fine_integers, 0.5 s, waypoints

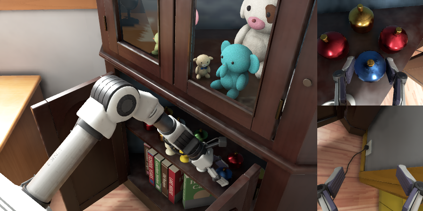R 489 -298 17, 58 39 -71, 80 -42 43, 96. L 699 212 36, 51 -48 -71, -69 -73 0, 59. Camera 154 -244 867, 42 67 -62, 84 -55 -2
48850,-29754,1657,23482,16774,11774,9600,69923,21174,3585,24802,-9846,10270,5866

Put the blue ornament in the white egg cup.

48846,-29761,1652,23469,16772,11775,9600,69437,21316,5527,24704,-9341,10830,5399
